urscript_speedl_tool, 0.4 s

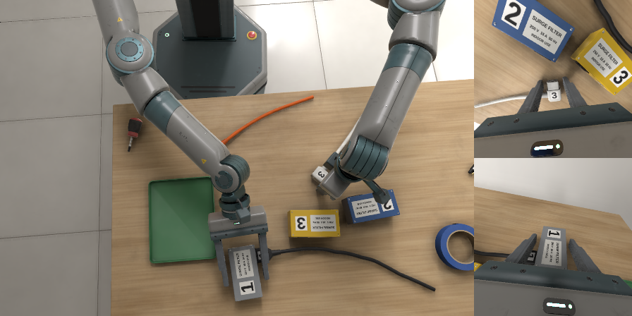R 22 865 -70, 14 50 -86, -99 0 -15, 85. L 240 894 162, 0 100 1, -66 0 -76, 52. Camera 910, 0 97 25, 100 0 0

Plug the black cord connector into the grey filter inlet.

speedl(in_tool([0.094, 0.000, -0.151, 0.00, 0.00, 0.00]), a=5) # right
rq_move(86) # right
speedl(in_tool([-0.004, -0.040, -0.138, 0.00, 0.00, 0.00]), a=5) # left
rq_move(152) # left
